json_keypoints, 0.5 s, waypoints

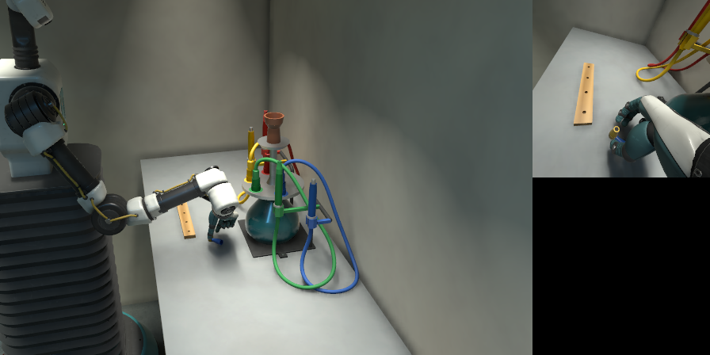R 482 -176 33, -27 15 -95, 48 87 0, 32, tips 15 23 124, 24 70 125, 6 71 125, -10 40 66, -21 39 59. Base. Camera 272 -1584 922, 23 87 -44, 97 -26 1
{"arm": {"points": [514.6, -194.1, 146.7, 468.9, -198.7, 32.8, 494.3, -152.8, 32.8], "thumb": [14.7, 22.9, 124.2], "index": [23.7, 70.2, 125.3], "middle": [6.2, 70.6, 125.1], "ring": [-10.2, 40.1, 65.8], "little": [-21.2, 39.5, 59.3]}, "base": [0.0, 0.0, 0.000]}

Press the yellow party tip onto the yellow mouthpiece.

{"arm": {"points": [510.0, -191.0, 130.6, 464.8, -195.1, 16.6, 489.5, -150.5, 16.6], "thumb": [14.8, 25.4, 124.2], "index": [23.7, 67.6, 125.3], "middle": [6.2, 68.2, 125.3], "ring": [-10.3, 40.0, 65.7], "little": [-21.0, 39.6, 58.9]}}
